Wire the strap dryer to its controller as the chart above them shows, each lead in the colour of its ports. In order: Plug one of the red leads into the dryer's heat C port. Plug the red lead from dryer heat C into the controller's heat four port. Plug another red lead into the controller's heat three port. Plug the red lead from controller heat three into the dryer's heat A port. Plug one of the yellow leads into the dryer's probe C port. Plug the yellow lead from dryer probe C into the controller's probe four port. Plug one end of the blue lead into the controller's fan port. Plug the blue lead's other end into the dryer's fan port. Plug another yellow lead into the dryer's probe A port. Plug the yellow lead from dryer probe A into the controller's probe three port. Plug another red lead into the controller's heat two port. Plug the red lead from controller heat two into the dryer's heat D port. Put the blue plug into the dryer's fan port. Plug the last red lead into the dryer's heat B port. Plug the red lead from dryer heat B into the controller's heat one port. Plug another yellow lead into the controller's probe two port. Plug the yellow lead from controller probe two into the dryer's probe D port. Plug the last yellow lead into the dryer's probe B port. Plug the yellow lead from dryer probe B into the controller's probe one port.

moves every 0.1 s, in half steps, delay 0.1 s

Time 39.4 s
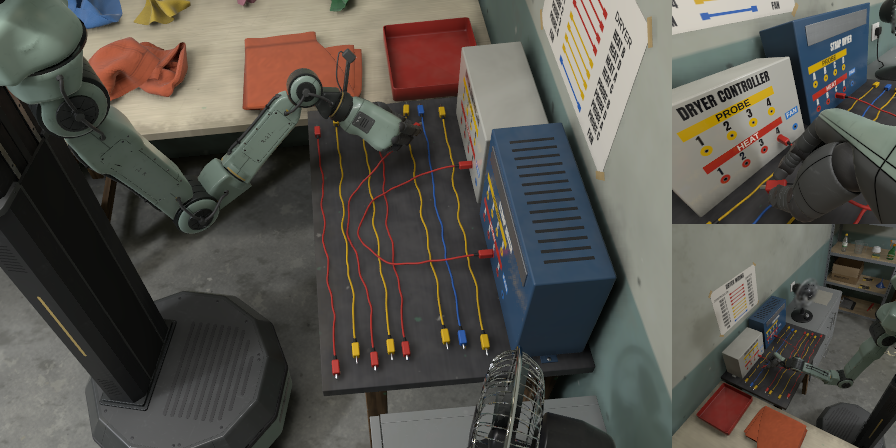C553 R524782527563567539552501415000t519542649i524569651m508554576r486551567e405783487

R544528482500538500500
R542522485497538501500
R541518487497538501500
R536514491500534500500
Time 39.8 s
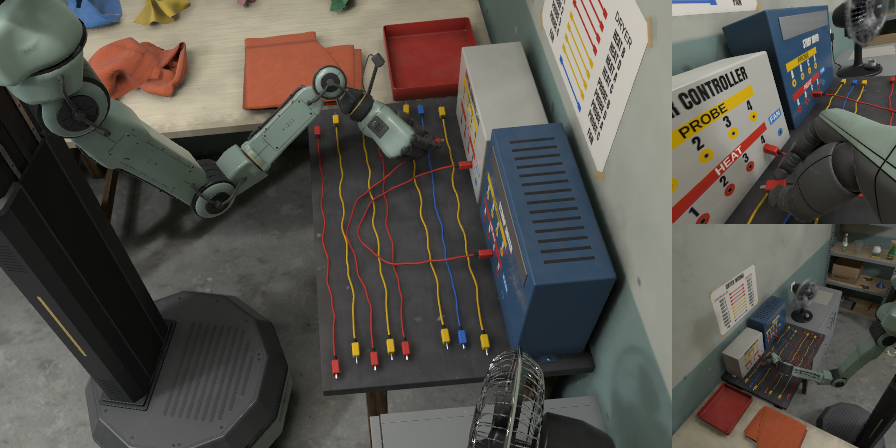C553 R534788523572567519525500403000t519542649i524569651m508554576r486551567e416777495

R528508496500528500500
R523502497499520502500t504516495i501482493
R522500499t504515496i500484494
R517500499t504513496i500485494
